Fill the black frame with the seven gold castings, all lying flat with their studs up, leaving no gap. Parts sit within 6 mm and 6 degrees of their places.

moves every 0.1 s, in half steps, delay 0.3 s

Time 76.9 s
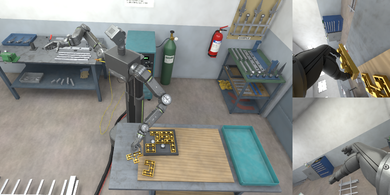C545 R327696565463523410407486535081t513490603i518589604m503590605r489590602l476588586e363707669 L495834428526562426594500533036t512494605i513430606m505462552r492464547l482465542e549781522

L526508576498452501500
L531508587500444500500
L535510594500438500500
L537510597499434498500
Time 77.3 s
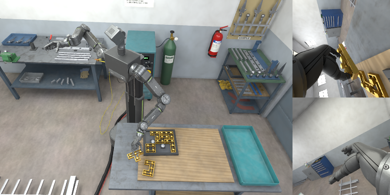C545 R327696565463523410407486535081t513490603i518589604m503590605r489590602l476588586e363707669 L497835434536562430589500546036t512494605i513430606m505462552r492464547l482465542e547790533

L538512599499434498500
L538512599499434498500
L535512598500434500500e426534586
L536512595498434501500e444520566
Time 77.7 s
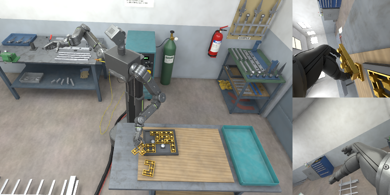C545 R327696565463523410407486535081t513490603i518589604m503590605r489590602l476588586e363707669 L503837450557562446568500573036t512494605i513430606m505462552r492464547l482465542e536802552

L536514595498434501500e448514556
L537516593499436498500
L532518584499442498500e433514553
L528518573499450498500e434510546
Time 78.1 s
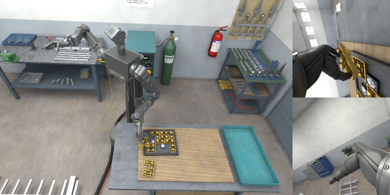C545 R327696565463523410407487535081t513490603i518589604m503590605r489590602l476588586e363707669 L509839466572562470538500593036t512494605i513430606m505462552r492464547l482465542e526806565

L521524554500462500500
L514530537500474500500
L508538521500484500500
L505538509
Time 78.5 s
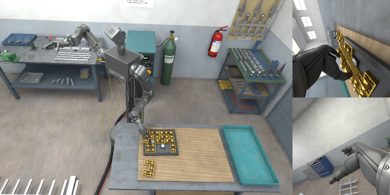C545 R327696565463523410407486535081t513490603i518589604m503590605r489590602l476588586e363707669 L515842481578562494507501600036t512494605i513430606m505462552r492464547l482465542e516808573

L503530503
hold
hold
hold
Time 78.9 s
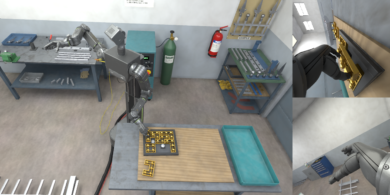C545 R327696565463523410407487535081t513490603i518589604m503590605r489590602l476588586e363707669 L516848484579562502497500600036t512494605i513430606m505462552r492464547l482465542e513808574

hold
L501502497
L500506496
L500512496499502498500
L499514498
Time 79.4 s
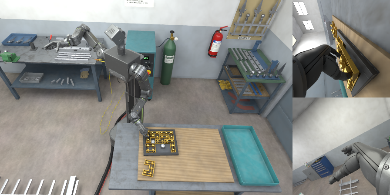C545 R327696565463523410407487535081t513490603i518589604m503590605r489590602l476588586e363707669 L516849484579562502497500600036t512494605i513430606m505462552r492464547l482465542e513808574

L500518500
L500518500
L500516500
L502514499
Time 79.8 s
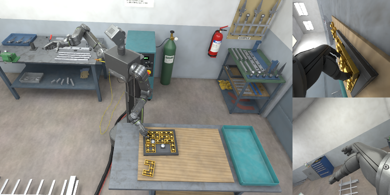C545 R327696565463523410407486535081t513490603i518589604m503590605r489590602l476588586e363707669 L516851484579561501498500600036t512494605i513430606m505462552r492464547l482465542e513808573

Lt502477497
hold
hold
hold
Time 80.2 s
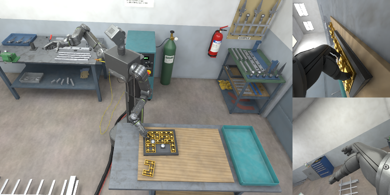C545 R327696565463523410407486535081t513490603i518589604m503590605r489590602l476588586e363707669 L516854484579561501498501600036t512494605i513430606m505462552r492464547l482465542e513809572

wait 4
L503502501500500504500t501488499i501511499
L503500501498500507500t500501500i500501500
Li500499500
L502500499500500504500t500501500i500499500
Lt500501500i500498500
